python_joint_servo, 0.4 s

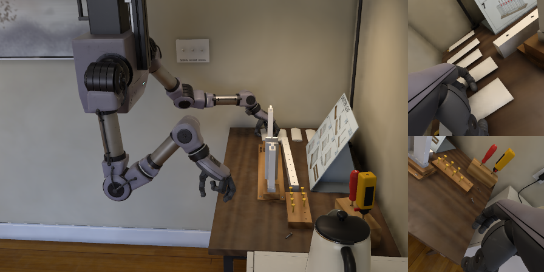R joints -3 2 138 -1 -106 0, 370 -287 156, -13 -5 -99, 99 0 -13, 54, tips 15 12 124, 24 81 126, 5 81 125, -11 40 66, -27 38 59. L joints 20 36 62 43 -50 -16, 541 577 3, 0 0 -100, -100 -7 0, 35, tips 16 -12 112, 24 -80 114, 5 -44 74, -11 -40 66, -27 -38 59. Torso joints 523. Base. Camera 503 -1520 853, -12 92 -37, 99 12 -3
right.servo_j([-0.046, 0.042, 2.415, -0.010, -1.854, -0.009])
right.gripper.move(0.054)
right.move_thumb(0.015, 0.012, 0.124)
right.move_index(0.024, 0.081, 0.126)
right.move_middle(0.005, 0.081, 0.125)
right.move_ring(-0.011, 0.040, 0.066)
right.move_little(-0.027, 0.038, 0.059)
left.servo_j([0.347, 0.624, 1.074, 0.752, -0.876, -0.280])
left.gripper.move(0.035)
left.move_thumb(0.016, -0.012, 0.112)
left.move_index(0.024, -0.080, 0.114)
left.move_middle(0.005, -0.044, 0.074)
left.move_ring(-0.011, -0.040, 0.066)
left.move_little(-0.027, -0.038, 0.059)
torso.move(0.523)
base.move(0.000, 0.000, 0.000)

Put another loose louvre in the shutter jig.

right.servo_j([-0.047, 0.045, 2.417, -0.008, -1.856, -0.007])
right.move_index(0.024, 0.082, 0.126)
right.move_middle(0.005, 0.082, 0.125)
left.servo_j([0.353, 0.615, 1.043, 0.752, -0.859, -0.299])
left.gripper.move(0.025)
left.move_thumb(0.015, -0.019, 0.108)
left.move_index(0.024, -0.074, 0.109)
left.move_middle(0.005, -0.043, 0.073)
left.move_ring(-0.012, -0.041, 0.066)
left.move_little(-0.027, -0.038, 0.060)
